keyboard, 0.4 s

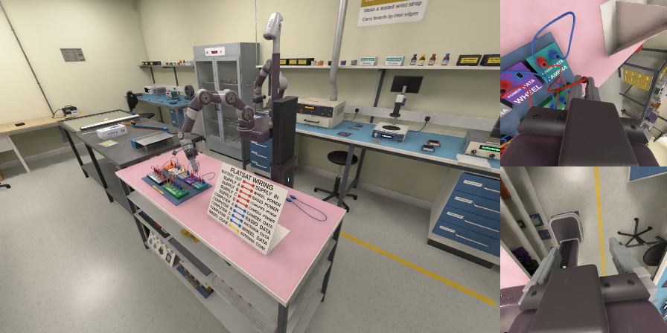R 59 462 1960, 0 100 0, 64 0 77, 94. L -363 616 1141, 32 78 -53, 15 -60 -79, 11. Base. Camera 773, -2 47 88, 100 3 0

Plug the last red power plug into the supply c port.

L> a66 w31 i8 e33 l10 x11
